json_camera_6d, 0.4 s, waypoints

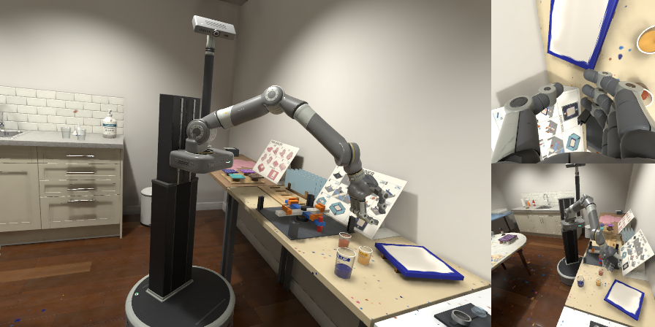R 512 198 1089, 49 84 23, -85 53 -9, 34, tips 0 -30 174, 30 27 177, 0 27 177, -30 27 177. Base. Camera 516, 10 -97 -20
{"arm": {"position": [0.512, 0.198, 1.089], "rotation": [0.202, 0.151, -0.968, -0.846, 0.525, -0.094], "gripper": 0.034, "thumb": [0.000, -0.030, 0.174], "index": [0.030, 0.027, 0.177], "middle": [0.000, 0.027, 0.177], "ring": [-0.030, 0.027, 0.177]}, "base": [0.000, 0.000, 0.000]}

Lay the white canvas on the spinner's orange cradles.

{"arm": {"position": [0.528, 0.259, 1.087], "rotation": [0.088, 0.205, -0.975, -0.834, 0.550, 0.040], "gripper": 0.041, "thumb": [0.000, -0.033, 0.176], "index": [0.030, 0.031, 0.178], "middle": [0.000, 0.031, 0.178], "ring": [-0.030, 0.031, 0.178]}, "base": [0.000, 0.000, 0.000]}
